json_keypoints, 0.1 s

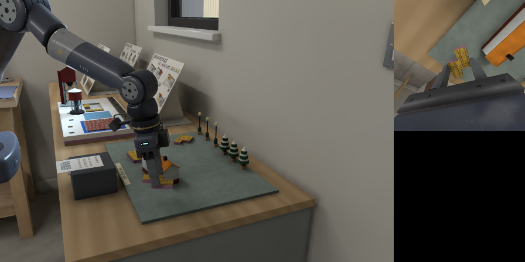R 513 -418 80, 14 -7 -99, 43 90 -1, 51. Base. Camera 303 -1121 452, 39 86 -33, 91 -40 1
{"arm": {"points": [495.5, -408.8, 198.6, 497.5, -449.6, 80.3, 527.6, -385.7, 79.9]}, "base": [0.0, 0.0, 0.000]}

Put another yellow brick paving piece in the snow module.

{"arm": {"points": [480.3, -357.6, 224.6, 480.4, -395.7, 106.3, 512.7, -339.8, 106.0]}}
